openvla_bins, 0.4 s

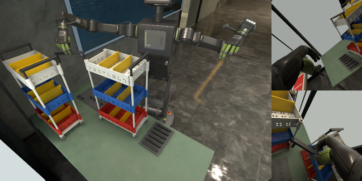R -445 -256 993, 3 76 65, 5 65 -76, 12, tips 16 33 124, 24 60 126, 7 60 125, -10 43 56, -22 42 51. L 502 -189 853, -26 88 39, 68 -13 73, 16, tips 15 -31 124, 23 -63 125, 7 -62 125, -10 -40 66, -21 -39 60. Base. Camera 1002, -2 -76 -64

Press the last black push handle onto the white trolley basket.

184 96 82 126 65 77 2 128 128 128 128 128 128 128 128 128 128 128 128 128 128 128 128 128 128 128 128 128 43 128 128 128 128 128 128 128 128 128 128 128 128 128 128 128 128 128 128
